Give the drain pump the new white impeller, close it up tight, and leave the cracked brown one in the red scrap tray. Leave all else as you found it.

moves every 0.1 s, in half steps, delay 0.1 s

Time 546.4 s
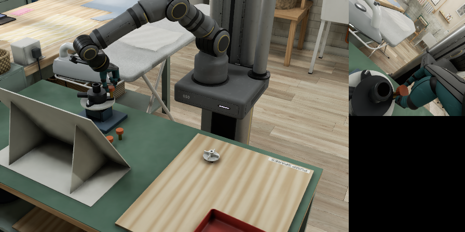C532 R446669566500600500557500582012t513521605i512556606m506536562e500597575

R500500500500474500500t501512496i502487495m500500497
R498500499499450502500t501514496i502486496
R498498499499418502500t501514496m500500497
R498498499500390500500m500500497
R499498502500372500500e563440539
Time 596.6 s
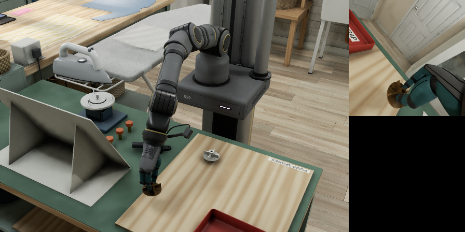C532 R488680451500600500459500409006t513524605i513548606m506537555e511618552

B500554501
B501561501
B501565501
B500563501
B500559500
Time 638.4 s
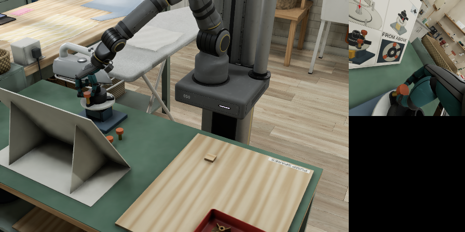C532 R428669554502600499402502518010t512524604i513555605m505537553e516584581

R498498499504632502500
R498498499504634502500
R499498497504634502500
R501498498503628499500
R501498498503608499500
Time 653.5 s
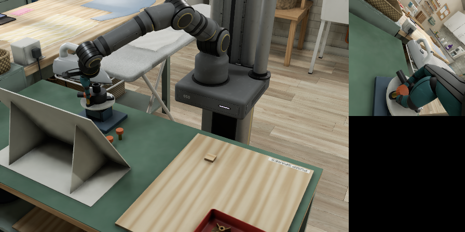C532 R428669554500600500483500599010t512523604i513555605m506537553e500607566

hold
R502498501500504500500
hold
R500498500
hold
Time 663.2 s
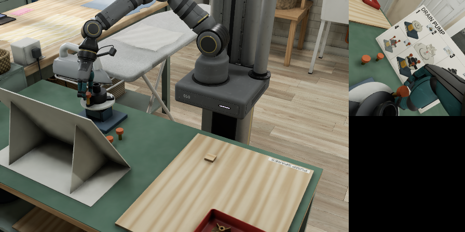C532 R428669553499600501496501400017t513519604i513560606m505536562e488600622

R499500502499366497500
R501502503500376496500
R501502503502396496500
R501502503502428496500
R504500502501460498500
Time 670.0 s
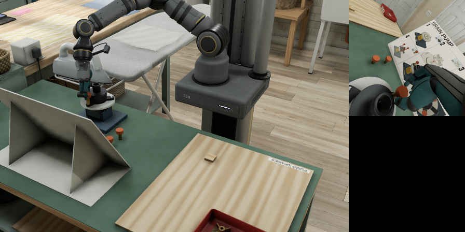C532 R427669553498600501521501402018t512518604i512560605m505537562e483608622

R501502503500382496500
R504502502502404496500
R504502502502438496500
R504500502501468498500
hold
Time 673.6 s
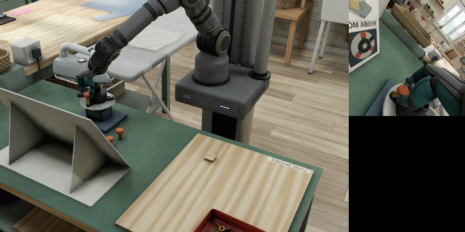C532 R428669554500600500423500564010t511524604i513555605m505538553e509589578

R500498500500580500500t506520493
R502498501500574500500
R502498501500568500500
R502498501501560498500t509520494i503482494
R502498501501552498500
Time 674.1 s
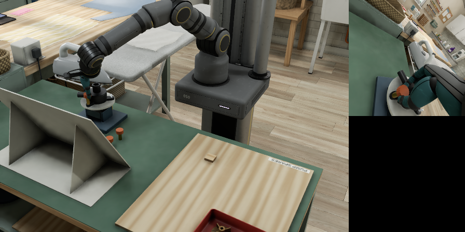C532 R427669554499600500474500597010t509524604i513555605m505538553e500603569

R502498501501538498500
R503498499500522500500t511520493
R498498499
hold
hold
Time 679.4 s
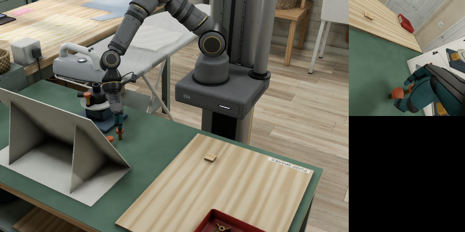C532 R456689533500600500517500401021t512516604i513563605m505537562e488598609

R500518500
hold
hold
hold
Rt501502501i500497500
Rt501504501i500495500
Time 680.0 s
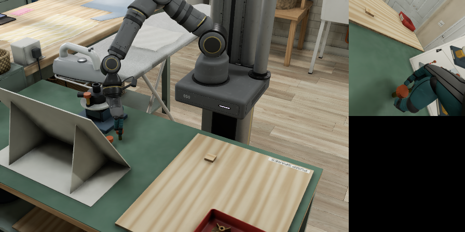C532 R456692533500600500517500401021t512516604i513563605m505537562e487599609

Rt500504500i500495500
Rt500505500i500495500
Rt500505500i500495500
Ri500495500
Rt500501500i500498500
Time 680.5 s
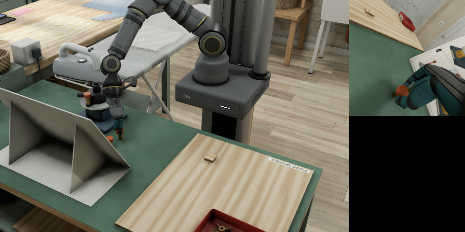C532 R456692533500600500517500401013t513521605i513557606m505537562e487599609

Rt500505498i500495498m500500499
Rt500509497i501491497m500500497
Rt501511497i502489497
R498498499m500500497
R499482502500494500500m500500497
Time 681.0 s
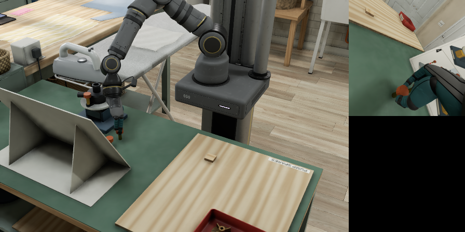C532 R456692533500600500517500401011t513522604i513555605m505537559e487599609

R496462509500484500500i501490497
R490436531500456500500m500500497
R482416556500426500500
R476406577500402500500
R472406589501390498500m500500498
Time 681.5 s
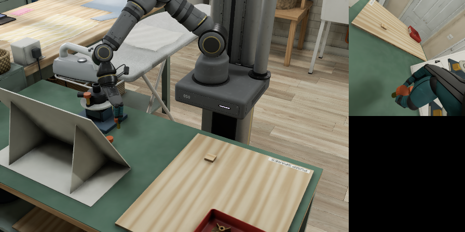C532 R454681539499600500544500410011t513522604i513555605m505537556e488598611

R469412596501386498500
R468420598501384498500
R470436594501384498500m500501498
R476454582503386499500
R482478560503402499500
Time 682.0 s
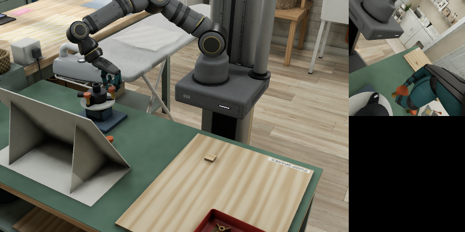C532 R448663560499600499598500480011t513522604i513555605m505538553e483604610

R488498539503424499500
R492506521503454499500
hold
R499502502
hold
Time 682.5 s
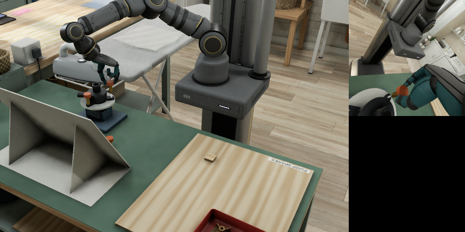C532 R446663566500600500599500515012t513522604i513555605m505538553e482607607

hold
R501504498
R501510498
R501512498
R500510500
R500508500
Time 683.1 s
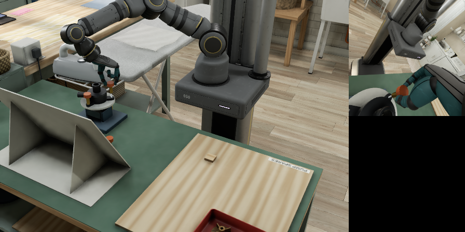C532 R446665566500600500599500515012t513522604i513555605m505538553e481607606

R500508500
R500508500
R500506500
R500504500
hold
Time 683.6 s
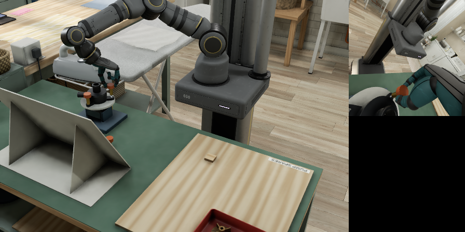C532 R446666566500600500599500514012t513522604i513555605m505538553e481608607

hold
hold
hold
R500502500t501512497i502489497
R500506500t501513497i502488497
R500510500
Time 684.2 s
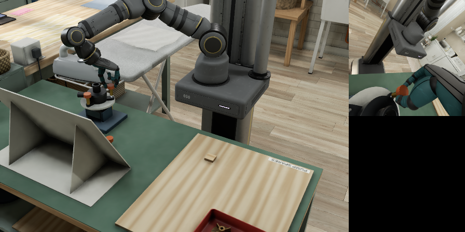C532 R446667566500600500599500514011t513522604i514555605m505538553e481608607

R501510498500502500500i501488496
R501506498500522500500i501487496
R500502500500546500500
R498502499500582500500
R498502499500608500500
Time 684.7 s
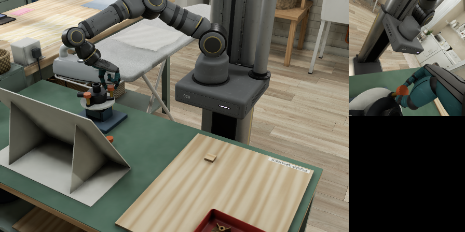C532 R446668566500600500600500499011t513522604i513555605m505538553e481608608

R498502499500626500500
R498502499500632500500
R498500499500634500500
R498500499498634499500
R498502499498634499500e591426528
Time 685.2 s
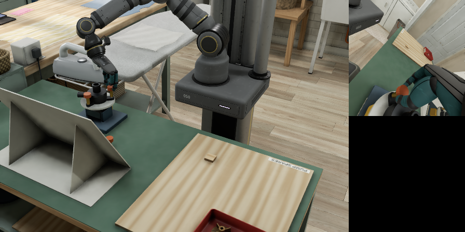C532 R446668565500600501552501415011t513522604i513555605m505538553e494594622

R497502501498634499500
R497502501500634500500
R497502501500634500500
R499502502502634501500
R499502502502630501500
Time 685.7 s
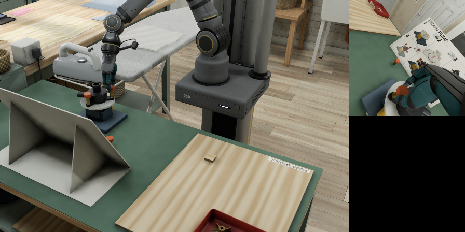C532 R446668565501600500457501410011t513522604i513555605m505538553e515579617

R499502502502606501500
R499502502499578502500
R499502502499556502500
R499502502502548501500
R500502500502546501500
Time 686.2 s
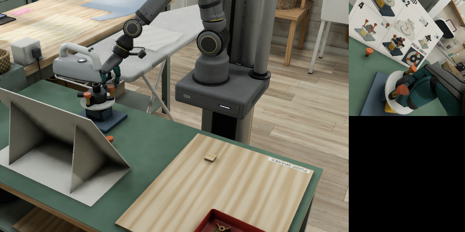C532 R446668566500600500413500451011t514523604i513555605m505538553e526576606

R500502500502546501500
R500502500500548500500
R499502502501552498500
R499502502503554499500
R499502502504554500500
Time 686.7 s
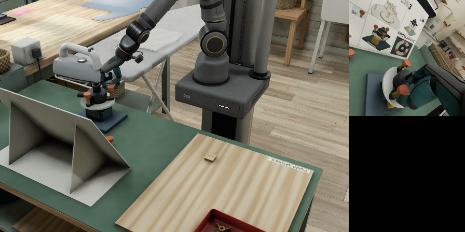C532 R446668565501600499401501485011t513523604i513556605m505538553e527575604

R499502502504568502500
R497502501502592501500
R497502501502616501500
R499500502504630500500
R499502502504634500500
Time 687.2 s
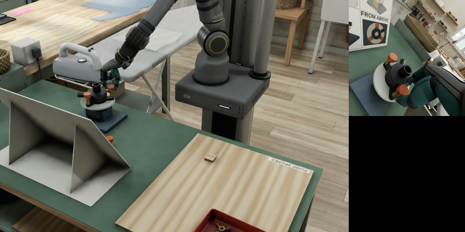C532 R446668566500600498409501542011t513523604i513555605m505538553e522577600

R499502502504634500500
R500502500503634499500
R500502500503634499500
R500502500504634497500
R500502500504632497500
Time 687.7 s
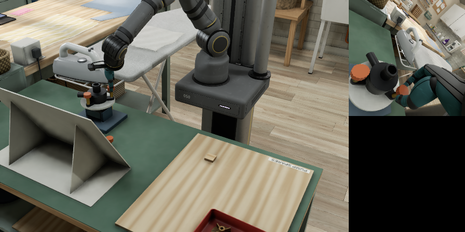C532 R446668566499600499486501599011t513523604i513555605m505538553e506586590

R500502500504620497500
R500502500501600498500
R500500500501570498500
hold
hold
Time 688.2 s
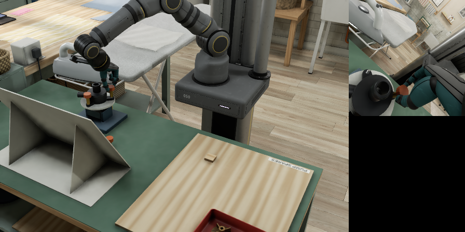C532 R446668566500600500559501581011t513523604i513555605m505538553e494597585

Rt500508498i501491498
hold
Rt500505499i500495499
Rt500503499i500497499
Rt500501500i501500500
R501502498500488500500t500499500i500501500
R500502500500466500500t500499500i500501500
R500500500500436500500t500498500i500502500e523476507
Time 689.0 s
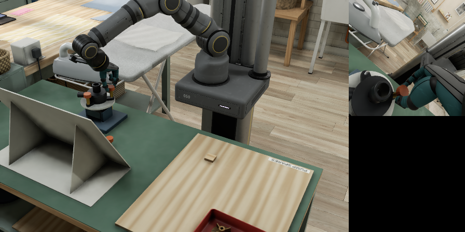C532 R446669566500600500554500584014t512521605i513557606m505538553e495596585

R500500500500404500500t500497500i500503500
R500498500500382500500i500503500
R500498500500370500500t500499500m500499504
R500498500502368501500m500498506
R500498500502368501500m500499507
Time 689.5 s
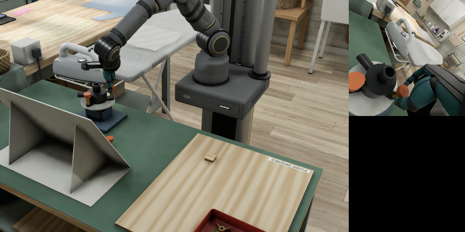C532 R446669566500600500485500599018t512518604i513560606m505537554e503589588

R500498500500368500500m500500505
R500498500500368500500m500501504
R500500500500368500500m500500502
R500500500500368500500m500500502
R500500500498382499500
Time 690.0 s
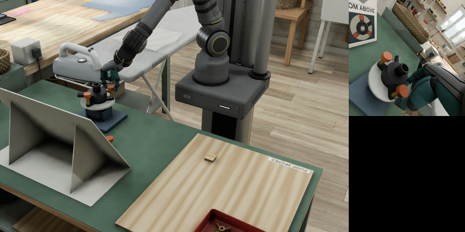C532 R446669566500600501406500534017t512518604i513560606m506536562e522577599

R498498499498406499500
R498498499498428499500
R496500498498442499500
R498500499498446499500
R498500499497448501500
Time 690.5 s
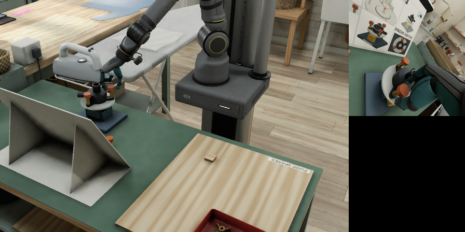C532 R447669566501600500403501477017t512518604i513560606m506536562e527576603

R497500501499450502500
R496500500499452502500
R496500498500452500500
R497500496500452500500e479504521
R499498497500448500500
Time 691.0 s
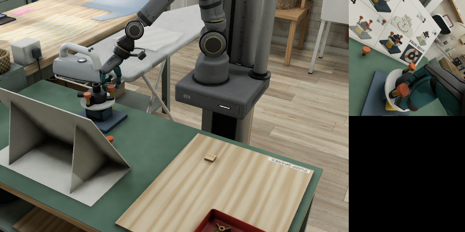C532 R446669566500600501417501444017t512518604i513560606m506536562e525576606

R498498499500426500500
R499498497498400499500
R497498496498378499500
R498500499498368499500
R497500501500366500500
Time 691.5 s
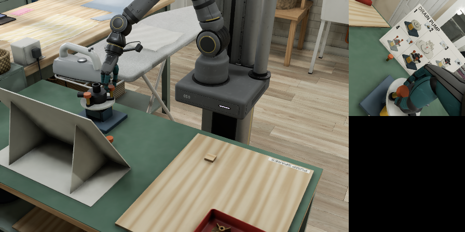C532 R446668565500600500473500404017t512518604i513560606m506536562e512580615

R499502502500366500500
R499502502500368500500
R499502502500368500500
R499502502501368498500
R500502500503368499500
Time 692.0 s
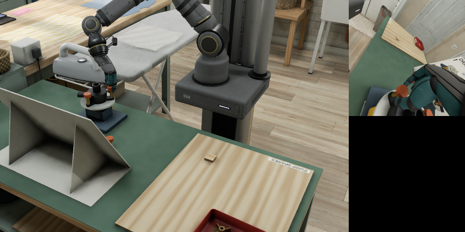C532 R446668566499600499558500418017t512518604i513560606m506536562e496591618

R501502498503368499500
R501500498502370501500
R501500498502386501500
R501500498502410501500
R501500498503444499500
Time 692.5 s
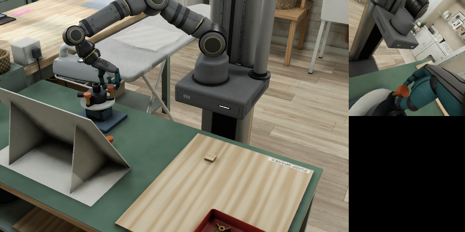C532 R446669566500600499600500503017t512518604i513560606m506536562e483605606

hold
hold
hold
Rt500502500i500497500
R501498498t500505500i500494500
Ri500494500
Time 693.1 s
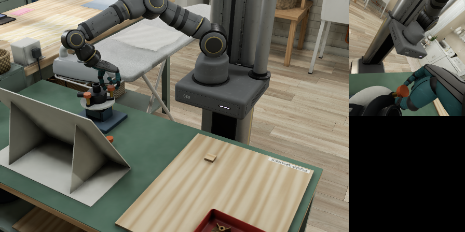C532 R446669566501600500599499515016t512519604i513559606m506536562e482606604

Rt500505500i500494500
R500498500499502502500t500502499i500496499
R500500500499506502500t501507498i501491497m500500499
R500500500500524500500t501512496i502487495m500500497
R500500500500548500500t501514496i502486495
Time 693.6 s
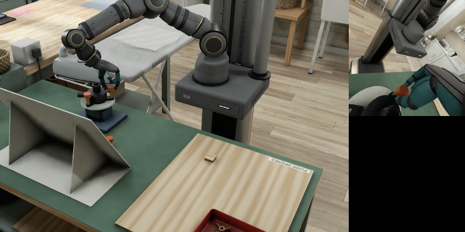C532 R446669566500600500599500512011t513522604i513555605m506536562e482606604

R498498499500582500500m500500497
R498498499499608502500i502487496m500500497
R498498499500626500500e539452566
R498498499500632500500m500500497
R498498499498634499500
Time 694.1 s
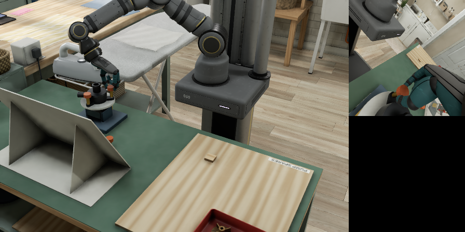C532 R446669566500600501586501448010t512523604i513554605m506537557e486600612

R498498499498634499500
R498498499499634502500t502513497m500500498
R498498499500634500500
R497498501500634500500
R499498502500634500500t502514496m500501498
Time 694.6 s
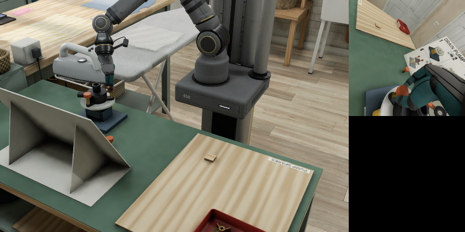C532 R446669565500600500494500400010t512522604i513554605m506537554e507583618

R499500502499632502500
R499500502501628503500
R499500502501604503500
R499498502500578500500
R499498502500556500500
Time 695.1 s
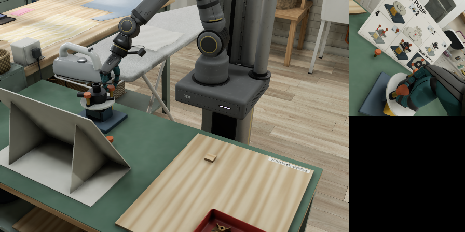C532 R446669566500600500421500439010t512523604i513555605m506538553e524576607

R499498502500548500500
R500500500502544501500
R500500500500546500500
R500500500502548501500
R499498502502552501500
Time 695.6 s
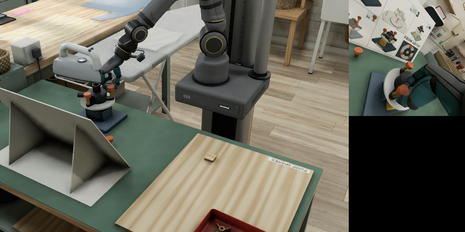C532 R446669565501600499405500470010t512523604i513555605m506538553e527576604

R499498502502554501500
R499498502502554501500
R499498502502566501500
R499498502503590499500e470508470
R499498502502614501500
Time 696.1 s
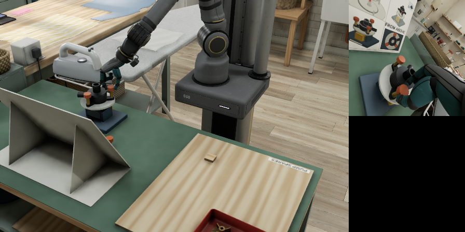C532 R446669566501600499401501515010t513523604i513555605m506538553e525576601

R499498502502628501500
R500498500502632501500
R500498500503634499500
R500500500503634499500
R500500500503632499500
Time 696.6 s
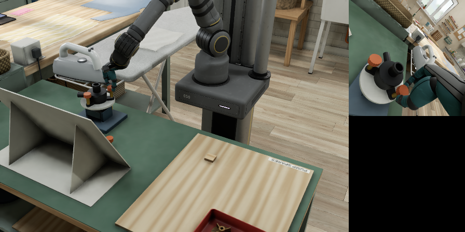C532 R446669566500600499447501585011t512523604i513555605m506538553e514581592

R502498501502632501500
R502498501500632500500e430562470
R500498500500622500500
R500498500501602498500
R500498500501570498500
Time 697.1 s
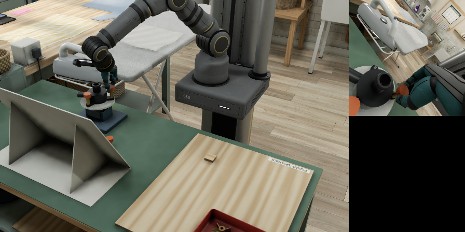C532 R446669566500600500545500589011t512523604i513555605m506538553e497595583

R500498500500538500500
hold
R500498500500504500500
hold
hold
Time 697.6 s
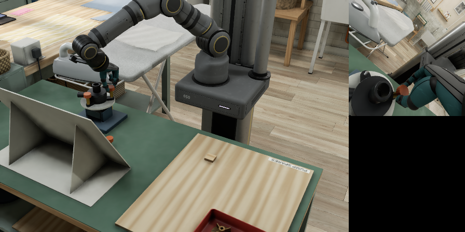C532 R446669566500600501560500580011t512523604i513554605m506538553e495597583

hold
Rt502507498i501492498
R500498500500494500500t500501500i500499500
R500498500500476500500t500499500i500501500
R500498500500452500500t500499500i500502500
R500500500500418500500t500498500i500502500
R500500500500392500500t500498500i500502500
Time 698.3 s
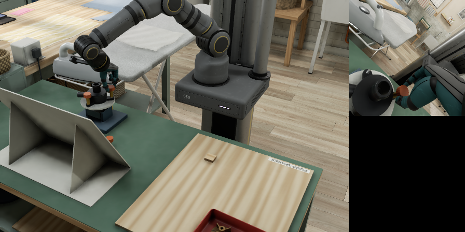C532 R446669566500600500550500586014t512521604i513557605m506538553e497596583

R500500500500374500500t500497500i500502500
R500498500500368500500t500499500i500502500m500500501e567438541
R500498500500368500500m500499505
R500498500500368500500i500501500
R500498500500368500500m500500505
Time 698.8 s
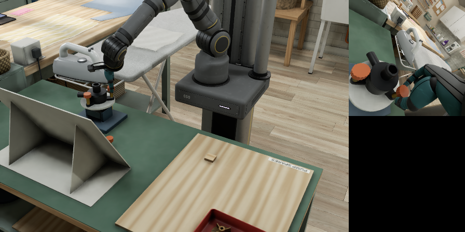C532 R446669566500600500457500590017t512519604i513559606m506537555e512583591

R500498500500368500500m499500505
R500498500500368500500t501500500
R500500500500372500500m500500502
R500500500500394500500m500500502
R498500499497420501500
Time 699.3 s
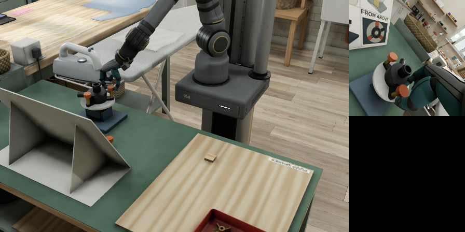C532 R446669566500600501401500515017t513519604i513560606m505537561e526576601

R498498499498440499500
R498500499498448499500
R498498499500450500500
R498500499500452500500
R497500501500452500500
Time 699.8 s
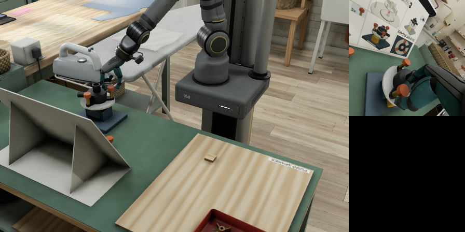C532 R447669566500600500404501471017t513519604i513560606m505536562e528576604

R497500501500452500500
R496500498500452500500e482502518
R497500496500452500500
R497498496498446499500
R499498497498422499500
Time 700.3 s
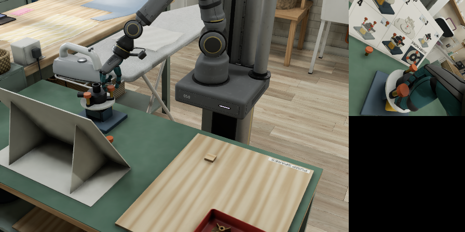C532 R446669566500600501420501441017t513519604i513560606m505536562e524576607

R499498497498394499500e433522552
R498498499497374501500
R497498501497366501500
R497500501500366500500
R499502502500366500500
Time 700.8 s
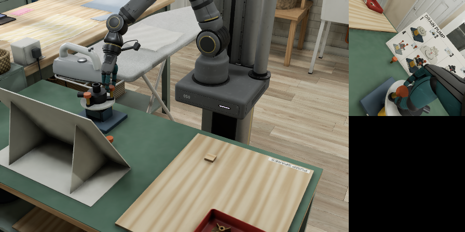C532 R446668565500600500477500403017t513519604i513560606m505536562e512581616

R499504502503368499500
R499502502501368498500
R500502500503368499500
R500502500503368499500
R501502498502368501500
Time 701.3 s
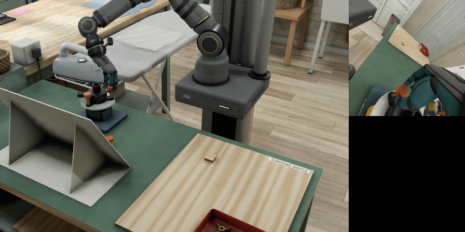C532 R446668566500600499568500427017t513519604i513560606m505536562e491595617

R501502498502372501500
R501500498502390501500
R501500498503416499500
R501500498503450499500
hold
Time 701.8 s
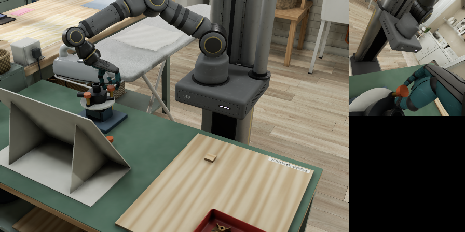C532 R446669566500600499600500505017t513519604i513560606m505536562e482606606

R500500500
hold
hold
Rt500503500i500496500
Rt500504500i500494500
Rt500504500i500494500
